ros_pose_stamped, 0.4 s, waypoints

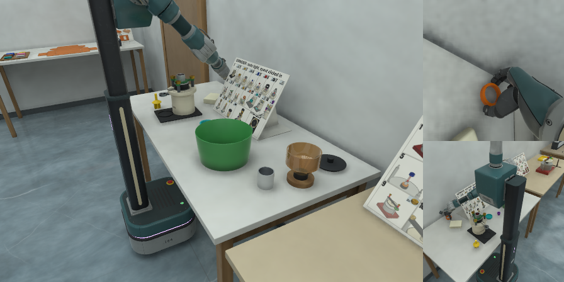R 585 72 754, 0 -2 -100, 99 -16 0, 61, tips 15 10 124, 23 86 125, 6 86 125, -10 40 66, -21 39 59. Base. Camera -221 -1339 1333, 36 80 -48, 90 -43 -4
pose: {position: {x: 0.5846, y: 0.0720, z: 0.7543}, orientation: {x: 0.761, y: 0.649, z: -0.006, w: 0.006}}
gripper: {position: 0.0607}
thumb: {thumb_x: 0.0147, thumb_y: 0.0105, thumb_z: 0.1244}
index: {index_x: 0.0234, index_y: 0.0859, index_z: 0.1253}
middle: {middle_x: 0.0064, middle_y: 0.0865, middle_z: 0.1250}
ring: {ring_x: -0.0097, ring_y: 0.0401, ring_z: 0.0660}
little: {little_x: -0.0209, little_y: 0.0390, little_z: 0.0593}
base: {forward: 0.0000, left: 0.0000, turn_left: 0.000}

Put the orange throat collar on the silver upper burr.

pose: {position: {x: 0.5832, y: 0.0709, z: 0.7499}, orientation: {x: 0.761, y: 0.649, z: -0.007, w: 0.006}}
gripper: {position: 0.0481}
thumb: {thumb_x: 0.0146, thumb_y: 0.0120, thumb_z: 0.1244}
index: {index_x: 0.0235, index_y: 0.0817, index_z: 0.1253}
middle: {middle_x: 0.0063, middle_y: 0.0820, middle_z: 0.1249}
ring: {ring_x: -0.0097, ring_y: 0.0402, ring_z: 0.0668}
little: {little_x: -0.0214, little_y: 0.0394, little_z: 0.0595}
